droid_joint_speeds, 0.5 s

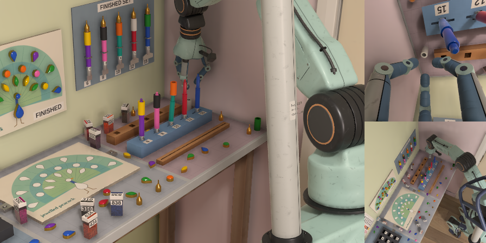R joints 7 37 71 -4 53 -72, 618 -99 101, 14 -9 -99, 40 92 -3, 28, tips 0 -22 146, 19 11 147, -19 11 146. Torso joints 209. Camera -739 886 733, 74 -53 -41, -57 -82 2

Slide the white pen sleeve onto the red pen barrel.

[0.01, 0.08, 0.09, -0.02, -0.26, 0.06, 0.80, 0.000, 0.000, 0.000, 0.000, 0.000, 0.000, 0.000, 0.000, 0.000, 0.000]
